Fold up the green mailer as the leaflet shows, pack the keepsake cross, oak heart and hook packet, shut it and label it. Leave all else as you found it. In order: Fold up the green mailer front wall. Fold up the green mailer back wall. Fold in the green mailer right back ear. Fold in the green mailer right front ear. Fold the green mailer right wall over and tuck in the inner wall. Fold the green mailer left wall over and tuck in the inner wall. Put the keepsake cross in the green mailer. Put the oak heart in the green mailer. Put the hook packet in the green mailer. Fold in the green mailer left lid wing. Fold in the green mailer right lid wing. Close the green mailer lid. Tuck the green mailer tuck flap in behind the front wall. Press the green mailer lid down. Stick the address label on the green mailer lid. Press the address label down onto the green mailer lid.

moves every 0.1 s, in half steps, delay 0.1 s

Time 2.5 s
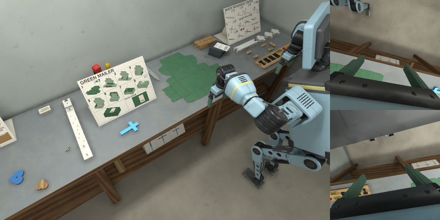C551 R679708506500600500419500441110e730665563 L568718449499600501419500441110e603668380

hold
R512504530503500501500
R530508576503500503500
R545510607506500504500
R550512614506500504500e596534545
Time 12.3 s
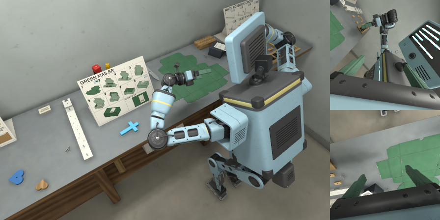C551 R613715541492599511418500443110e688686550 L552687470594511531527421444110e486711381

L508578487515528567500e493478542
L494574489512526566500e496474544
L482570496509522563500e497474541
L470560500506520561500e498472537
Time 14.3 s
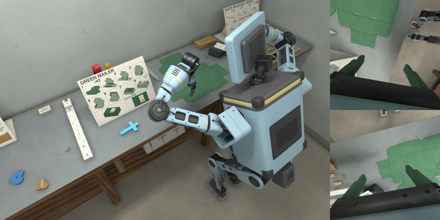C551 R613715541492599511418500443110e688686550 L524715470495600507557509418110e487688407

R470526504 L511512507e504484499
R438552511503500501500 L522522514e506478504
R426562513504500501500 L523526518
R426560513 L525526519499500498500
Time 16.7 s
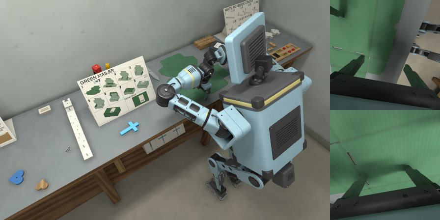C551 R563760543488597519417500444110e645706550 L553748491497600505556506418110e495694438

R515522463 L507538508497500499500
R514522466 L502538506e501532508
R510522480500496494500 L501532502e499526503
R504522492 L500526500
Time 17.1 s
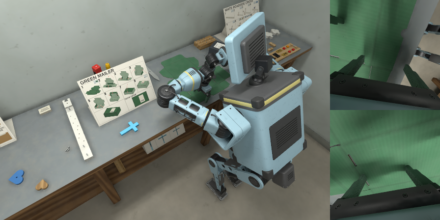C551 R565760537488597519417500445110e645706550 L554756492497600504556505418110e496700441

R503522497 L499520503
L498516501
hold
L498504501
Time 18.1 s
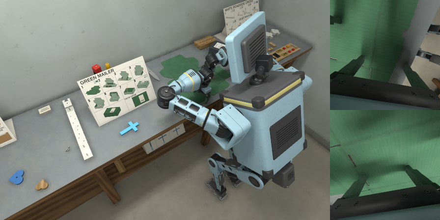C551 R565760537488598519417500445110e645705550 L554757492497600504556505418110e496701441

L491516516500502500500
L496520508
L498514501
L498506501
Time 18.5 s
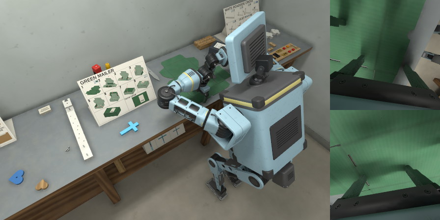C551 R565760537488598519417500445110e645705550 L553759495497600504556505417110e496703442

hold
hold
R503528497 L491502510
R503536497 L483502518
L485502518
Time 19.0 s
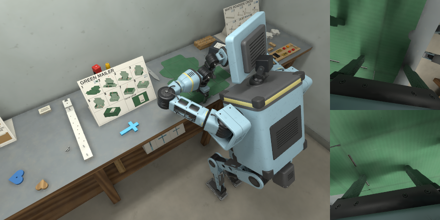C551 R565760537488597519417500445110e645705550 L552759496497600504556505417110e496703442

L491502511
L494496508
L494490508
L492482509
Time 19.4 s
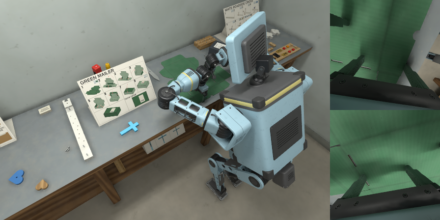C551 R565760537488597519417500445110e645705550 L551759497498600503555504417110e496703442

L493478511
L491476511
L492476513
L490476514
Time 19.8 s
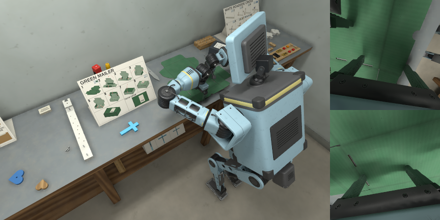C551 R565760537488597519417500445110e645705550 L551755497498600503555504417110e496701442

L492480513
L504494494
L514506478503500501500
L512522481508500506500
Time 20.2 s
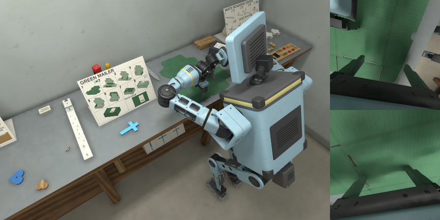C551 R565760537488597519417500445110e645705550 L550752498497600504556505417110e496699442

L506532492513500508500e496502495
L494526508510500505500
L486512520505500502500
L487494517506500504500
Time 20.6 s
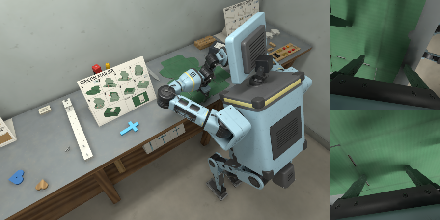C551 R565760537488597519417500445110e645706550 L552757496493599512555514418110e496700441

L491478511513500506500
L490466514514500497500
L484464520512500485500
L478468529505500477500
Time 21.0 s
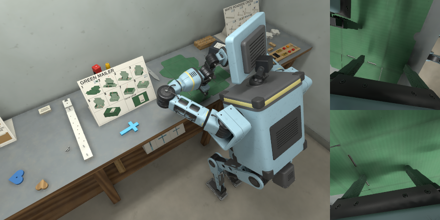C551 R565760537488597519417500445110e645706550 L550752499491598519555521419110e495699439

L476474534499502473500
L474484541495502474500
L473494543494502481500
L471500546492502490500
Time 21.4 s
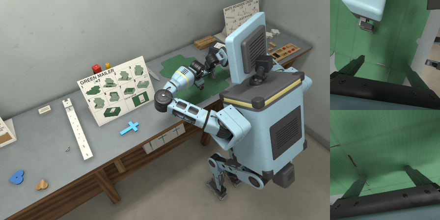C551 R565760537488597519417500445110e645706550 L545746505509598520557512419110e492701434

L469506546494502496500
L471514546
L474522541
L479530532
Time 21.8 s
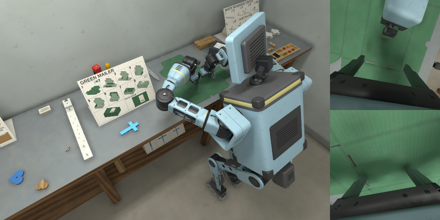C551 R565760537488597519417500445110e645706550 L539747515514598516557505418110e494703439

L483534525e506510511
L489530517e504506507
L492520509
L497498497
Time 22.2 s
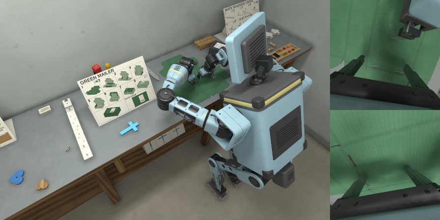C551 R565760537488597519417500445110e645705550 L535753520514598516557505418110e496705441

L502478487
L503470478497500499500
L504476473497500497500
L499486484
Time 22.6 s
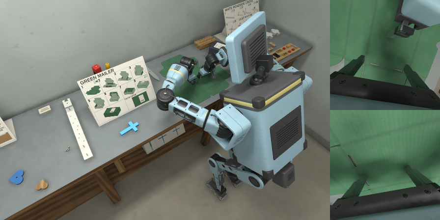C551 R565760537488597519417500445110e645705550 L536750517514598516557505418110e495703439

hold
hold
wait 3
L498504505
hold
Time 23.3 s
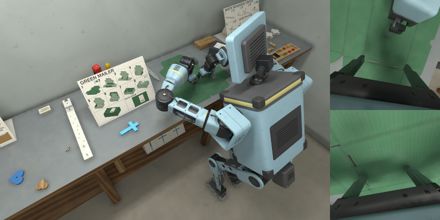C551 R565760537488597519417500445110e645705550 L536748515515598515557504418110e494703438

hold
hold
L499474503
L501450497498500501500
L518468477496500506500
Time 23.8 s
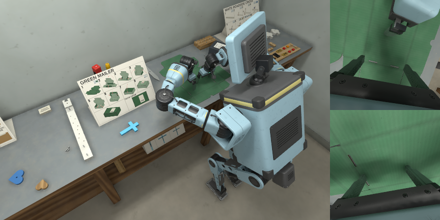C551 R565760537488597519417500445110e645705550 L536746515515598515557504418110e494702438

L536504456492500513500
L543520445491500516500
Re493516498 L544520445491500516500e506484506
L543520445491500516500e508484512
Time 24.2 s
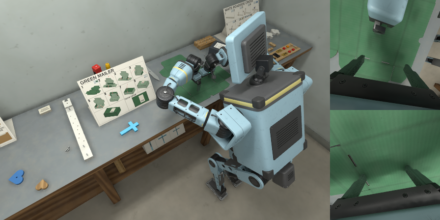C551 R565760537488597519417500445110e645705550 L543743507507599511556505418110e495698438

L541524448490500514500e513486519
Re493512498 L529536461492500509500e506504513
L514550480
L504554492
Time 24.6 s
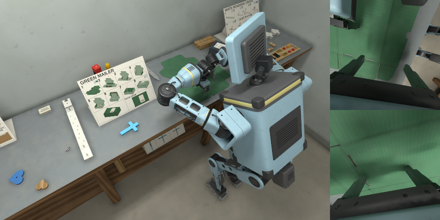C551 R565760537488597519417500445110e645706550 L552749496497600505556506417110e496696441

L498546501
L497534503
L497524503
L499512503
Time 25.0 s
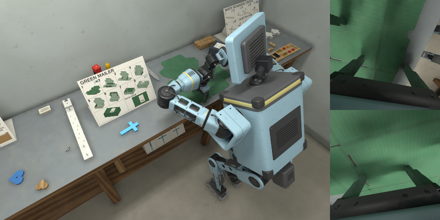C551 R565760537488597519417500445110e645706550 L552759495497600504556505417110e496702441

hold
hold
L492506513
L487506524
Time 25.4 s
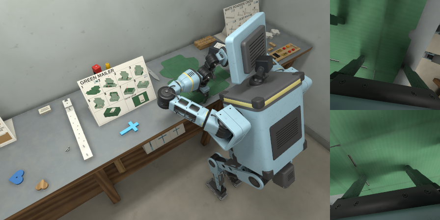C551 R565760537488597519417500445110e645706550 L552759495497600504556505417110e496702442

L487504524
L491502516
L493498511
L493490511
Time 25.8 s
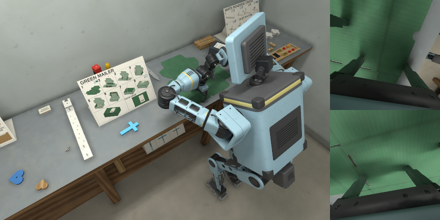C551 R565760537488597519417500445110e645706550 L551760497498600503556503417110e496703442

L491482511
L491480511
L490478514
L491478516
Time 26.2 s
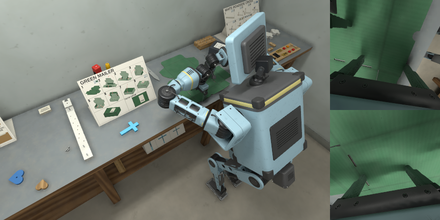C551 R565760537488597519417500445110e645706550 L551757497498600503556504417110e496701442

L489478517
L491480516
L499490503
L508504487505498502500e498492494
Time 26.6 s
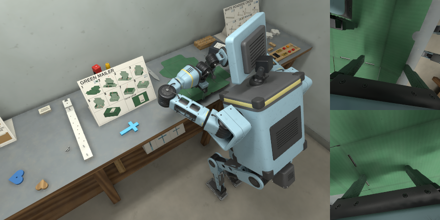C551 R565760537488597519417500445110e645706550 L550752498498600503556504417110e497699442

L511522482510500505500
L506530492514500510500
L496526508511500507500
L488512519
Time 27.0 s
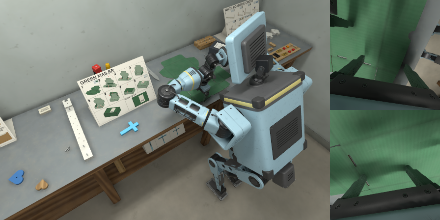C551 R565760537488597519417500445110e645705550 L552756496493599510556512418110e496699441

L488494519506500504500
L490478514513500506500
L484466520516498499500
L478462529514498487500
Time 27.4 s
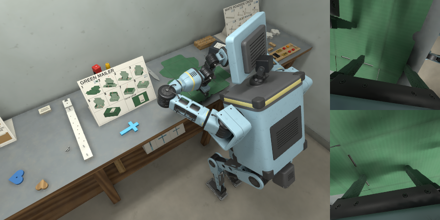C551 R565760537488597519417500445110e645705550 L551755497490598515555518418110e496699441

L471466539509500478500
L466472550504500475500
L464484557501498478500
L464496557499500484500
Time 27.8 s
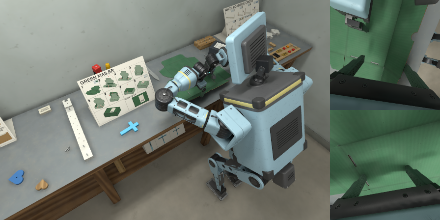C551 R565760537487597520416500445110e645705550 L547747502505598519556513418110e493699435

L466502554497500491500
L464508555499500496500e512498521
L468516549e512498521
L471522544e508512516
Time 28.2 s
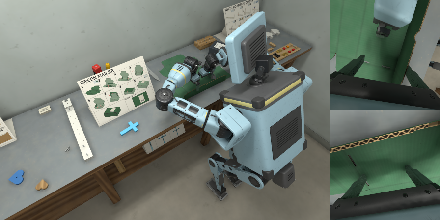C551 R565760537488597519416500445110e645705550 L541747513515598515557504418110e494701438

L474532536e508518516
L478536529
L486536520
L491532510
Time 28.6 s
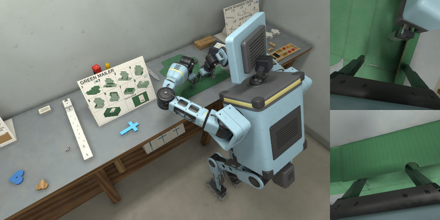C551 R565760537488597519416500445110e645705550 L536751519515598515557504418110e496703441

L492516503
L496500493
L498488482503500503500
L500482475501500502500
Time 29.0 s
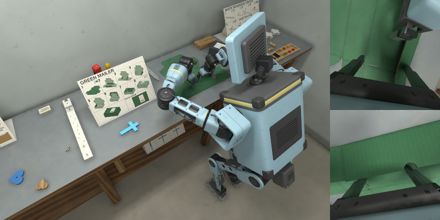C551 R565760537488597519416500445110e645705550 L536751519516598515557503418110e495704441

L499488484
hold
hold
hold
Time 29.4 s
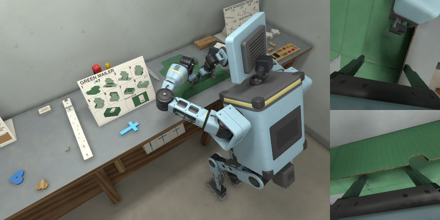C551 R565760537488597519416500445110e645705550 L536748515515598515557503418110e494702438

L493500467502502495500
L487500432502502489500
L471508421501502489500
L460518433498502494500
